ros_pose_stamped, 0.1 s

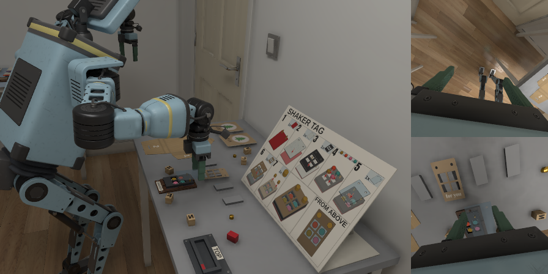R 203 -583 64, 1 -2 -100, -44 -90 1, 56. L 467 242 255, 0 0 -100, 0 -100 0, 110. Base. Camera -419 -1244 622, 63 64 -43, 72 -69 4
right_pose: {position: {x: 0.2027, y: -0.5832, z: 0.0637}, orientation: {x: 0.974, y: -0.226, z: 0.008, w: 0.008}}
right_gripper: {position: 0.0556}
left_pose: {position: {x: 0.4674, y: 0.2425, z: 0.2549}, orientation: {x: -1.000, y: -0.001, z: 0.000, w: 0.000}}
left_gripper: {position: 0.1100}
base: {forward: 0.0000, left: 0.0000, turn_left: 0.000}

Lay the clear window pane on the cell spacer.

right_pose: {position: {x: 0.1913, y: -0.5472, z: 0.0575}, orientation: {x: 0.977, y: -0.213, z: 0.005, w: 0.005}}
right_gripper: {position: 0.0527}
left_pose: {position: {x: 0.4674, y: 0.2426, z: 0.2557}, orientation: {x: -1.000, y: -0.001, z: 0.000, w: 0.000}}
base: {forward: -0.0001, left: -0.0002, turn_left: 0.000}
